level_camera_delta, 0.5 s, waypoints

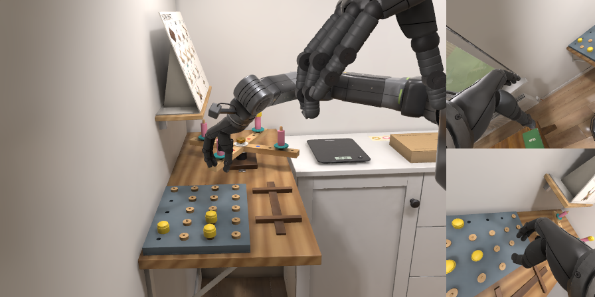R -30 376 912, -5 100 -4, -66 0 75, 38, tips 14 20 125, 23 73 126, 6 73 126, -10 40 66, -21 39 60. L 136 84 345, 0 100 0, 100 0 -8, 96, tips 15 12 123, 21 -106 124, 4 -106 125, -13 -107 122, -28 -104 102. Base. Camera 526, -2 34 94, 100 5 0

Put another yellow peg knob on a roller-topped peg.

R476561419500494500501t500500500i500500500m500500500r500500500l500500500 L499500499500500500500 B500500500
